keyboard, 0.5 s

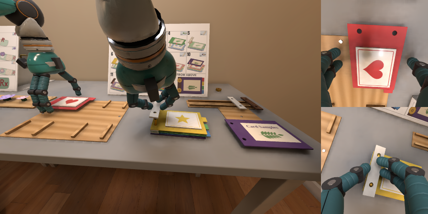R -13 126 235, 7 80 60, 96 -21 18, 12, tips 0 -15 145, 12 11 146, -12 16 147. L -338 163 340, 0 100 -2, 8 2 100, 112, tips 0 65 145, 12 -64 147, -12 -64 147. Base. Head -3 30. Camera 189, 0 50 87, 100 0 0

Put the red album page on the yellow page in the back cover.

R> f15 s1 x12 L> f5 w1 x32 thumb 0 -7 0 index 0 11 0 middle 0 13 0
